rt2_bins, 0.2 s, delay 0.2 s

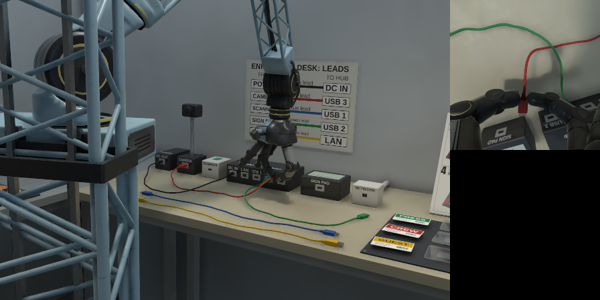R 572 -338 70, 4 2 -100, 67 74 4, 8, tips 0 -19 158, 30 126 156, 0 13 160, -30 119 162. Camera -802 -481 419, 96 21 -19, 21 -98 2

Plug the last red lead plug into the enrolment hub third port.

0 140 133 121 130 128 157 255 128 128 128 128 128 128 128 128 128 128 128 128
